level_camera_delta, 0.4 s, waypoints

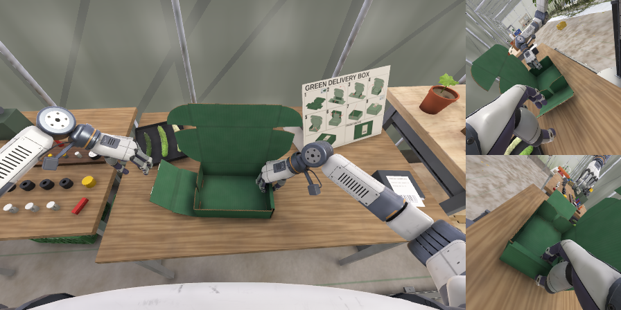R 130 635 338, -1 100 2, -100 -1 5, 15, tips 15 32 125, 24 62 125, 7 62 125, -10 40 66, -22 39 60. L -300 517 337, 9 100 0, -100 9 -2, 50, tips 15 -14 125, 23 -79 125, 6 -79 125, -10 -40 66, -22 -39 60. Base. Head 0 53. Camera 1492, 0 79 61, 100 0 0

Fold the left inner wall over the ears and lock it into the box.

R502517492496499498500t500500500i500500500m500500500r500501508l500500499 L495598501500501516499t500499500i500500500m500500500r500500500l500500500 B500500500
